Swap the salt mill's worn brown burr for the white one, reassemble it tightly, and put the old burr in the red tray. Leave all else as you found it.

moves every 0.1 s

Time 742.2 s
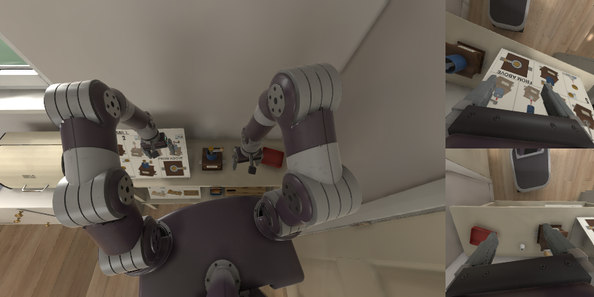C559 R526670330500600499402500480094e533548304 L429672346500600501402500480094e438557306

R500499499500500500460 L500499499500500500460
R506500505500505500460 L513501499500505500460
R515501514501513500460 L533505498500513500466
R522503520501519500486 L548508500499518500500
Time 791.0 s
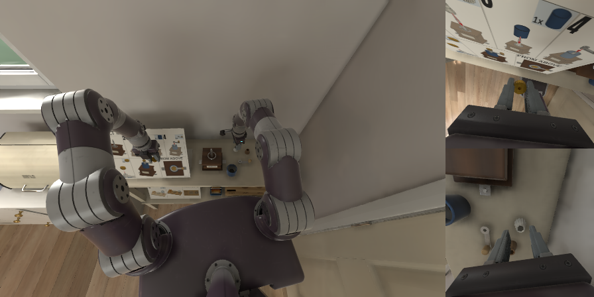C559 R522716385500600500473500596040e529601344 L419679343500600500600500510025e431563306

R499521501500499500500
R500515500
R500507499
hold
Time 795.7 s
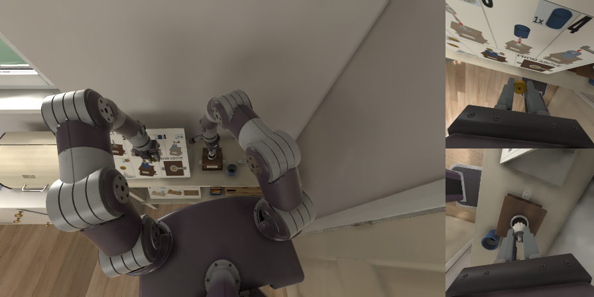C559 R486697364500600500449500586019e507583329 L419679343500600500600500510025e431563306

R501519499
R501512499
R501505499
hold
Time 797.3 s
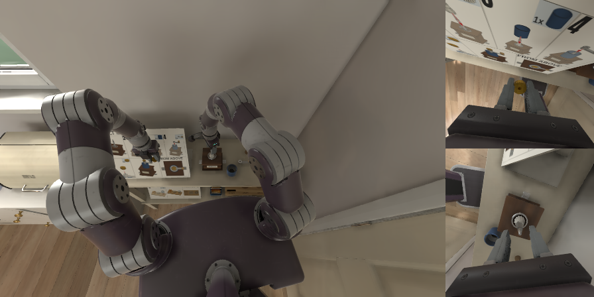C559 R487688363500600501451499587041e509576326 L419679343500600500600500510025e431563306

R536476477499513500500
R544492472500514499500
R546510470499514499536
R542525472499514500500
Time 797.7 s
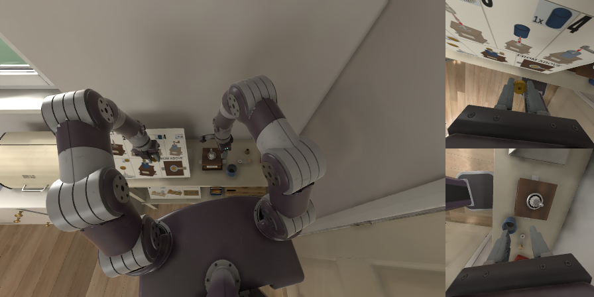C559 R503684353500600501468499595055e518566322 L419679343500600500599500510025e431563306

R534537477499515500500
R524546484500514499500
R515548489500514499500
R508542493500514500500
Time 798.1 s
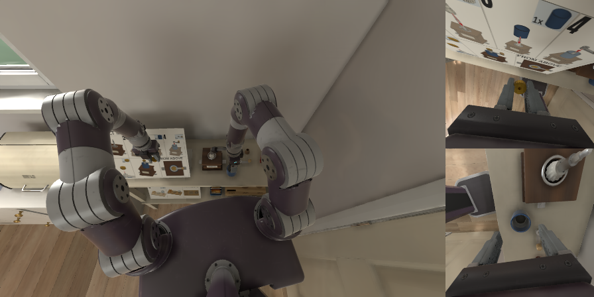C559 R514702346500600500489500599077e520578328 L419679343500600500600500510025e431563306

R504528497501511500500
R502512498501506500500
hold
hold
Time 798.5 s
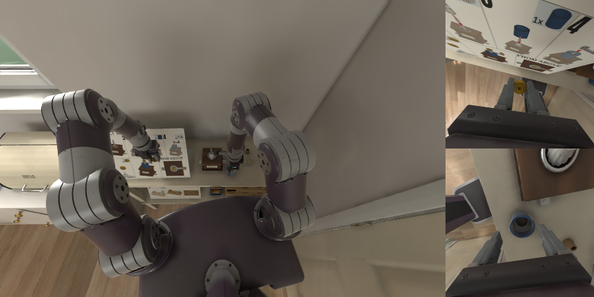C559 R515710345500600500499500600077e520584331 L419679343500600500600500510025e431563306

hold
R499504503
R498508505
R498512504
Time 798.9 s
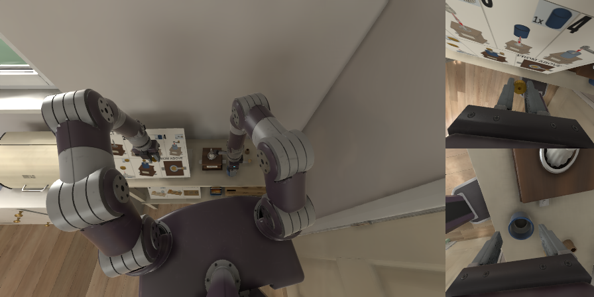C559 R514712347500600500499500600077e520586332 L419679343500600500600500510025e431563306

R500514501
R501516499
R501516499
R500513499
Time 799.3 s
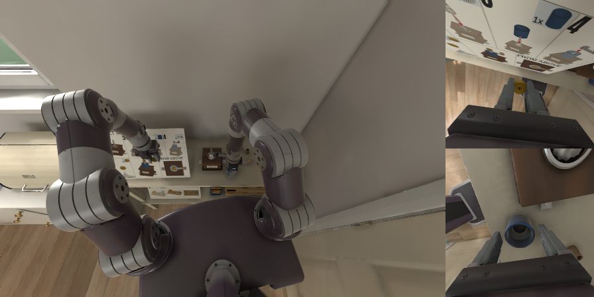C559 R514718347500600500499500600077e519593334 L419679343500600500600500510025e431563306

R500508499
R500504499
hold
hold
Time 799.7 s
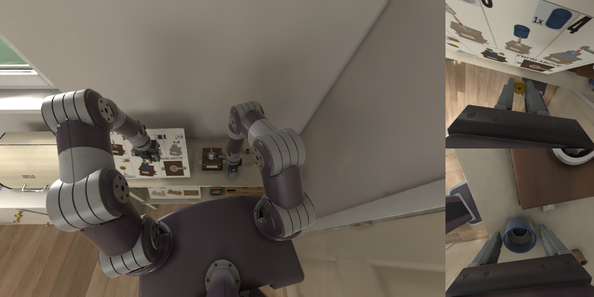C559 R514721347500600500499500600077e519595334 L419679343500600500600500510025e431563306

R501499499500500500460e501501497 Le500501502
R501499499500500500460
R500499499500500500460
R500499499500500500490
R500499500500500500490
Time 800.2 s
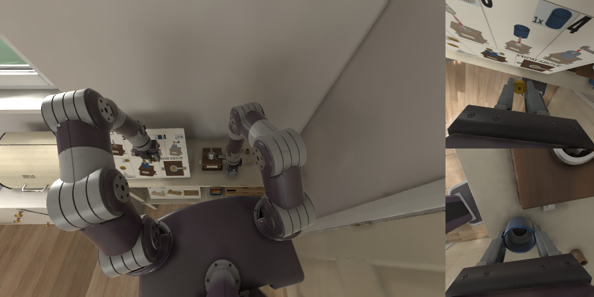C559 R514721347500600500499500600057e519595333 L419679343500600500600500510025e431563306

R501499500500500500490
hold
hold
R500499499
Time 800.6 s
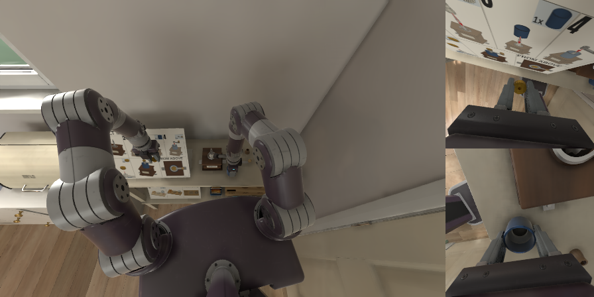C559 R514721347500600500499500600057e519595333 L419679343500600500600500510025e431563306

hold
hold
R501489499
R501478499
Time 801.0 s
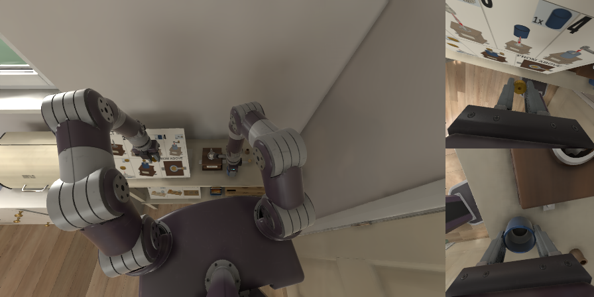C559 R514720347500600500499500600057e519594333 L419679343500600500600500510025e431563306

R500468499
R500461499
R498452501
R496445502
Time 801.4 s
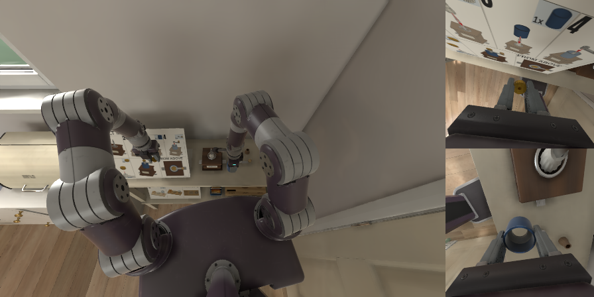C559 R514703347500600500499500600057e521579328 L419679343500600500600500510025e431563306

R490444505
R483446509
R473454516
R464464521
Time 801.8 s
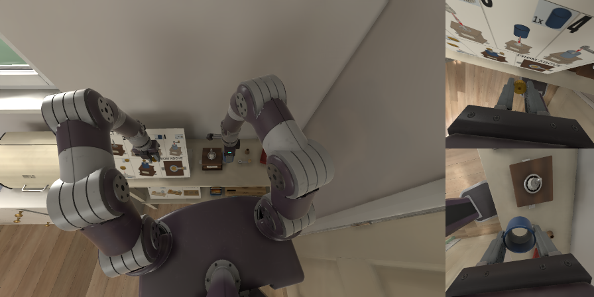C559 R506682352500600500499500600057e520564320 L419679343500600500600500510025e431563307

R456479526
R454492527
R463506522
R475514514
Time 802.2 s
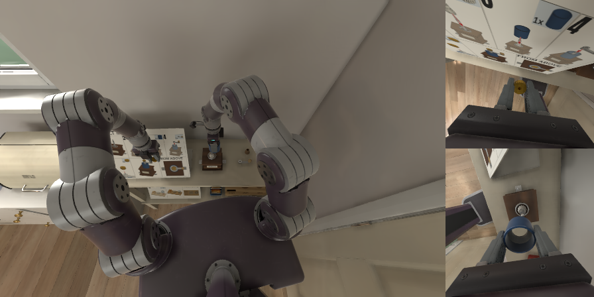C559 R491677361501600499499501600057e512568323 L419679343500600500600500510025e431563306

R488511507
hold
hold
R501499498
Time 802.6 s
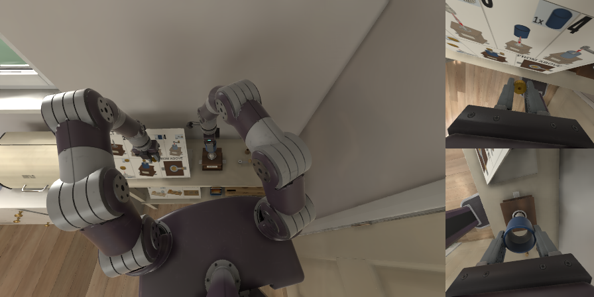C559 R486681364500600500499500600057e510571324 L419679343500600500600500510025e431563306

hold
hold
R500504500
R501508500
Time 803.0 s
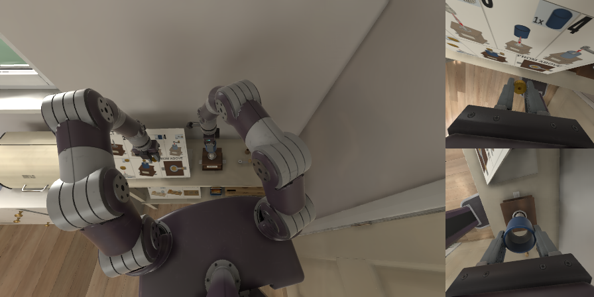C559 R486681364500600500499500600057e510572324 L419679343500600500600500510025e431563306

R501511499
R501512499
R501518499
R501526499
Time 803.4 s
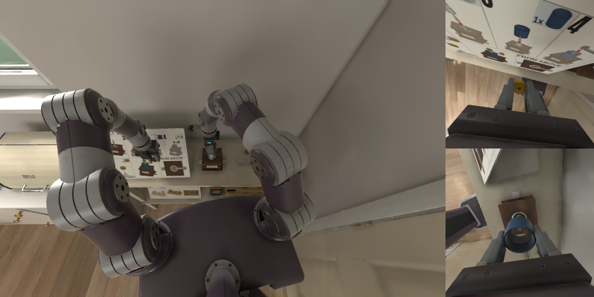C559 R486686364500600499499501600057e508576327 L419679343500600500600500510025e431563306

R501530499
R500529499
R501520499
R501512499
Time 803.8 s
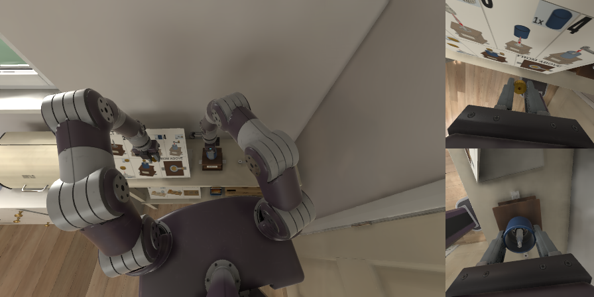C559 R486700364500600499499501600057e506585330 L419679343500600500600500510025e431563306

R501508499
R500507499
R500504499
hold
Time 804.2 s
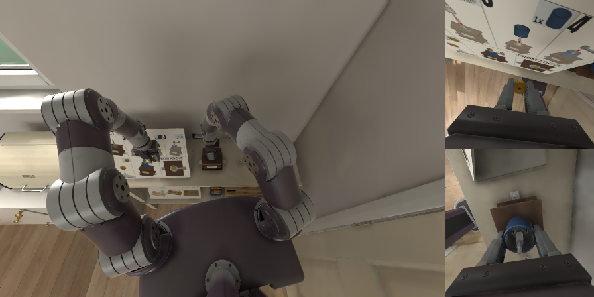C559 R485702364500600500499500600057e506587331 L419679343500600500600500510025e431563307

hold
R501502499501500500519
hold
hold
